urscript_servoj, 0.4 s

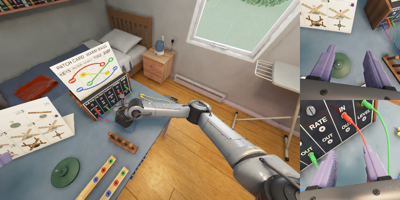R joints 61 22 -72 93 -46 -77 -57, 646 -65 118, 82 -13 -56, -16 -99 0, 47. L joints 137 77 -103 133 -81 0 -39, 459 328 355, 64 -8 -77, -12 -99 1, 50. Torso joints 684. Base. Camera 224 -36 688, 51 -29 -81, -49 -87 0
servoj([1.0672, 0.3893, -1.2570, 1.6276, -0.8106, -1.3370, -1.0007]) # right
rq_move(128) # right
servoj([2.3950, 1.3362, -1.8015, 2.3216, -1.4085, -0.0032, -0.6806]) # left
rq_move(119) # left
set_torso([0.684])
set_base([0.000, 0.000, 0.0000])

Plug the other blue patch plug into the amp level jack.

servoj([0.9226, 0.3538, -1.0548, 1.5681, -0.8608, -1.5855, -0.9533]) # right
rq_move(117) # right
set_base([0.000, 0.000, 0.0001])
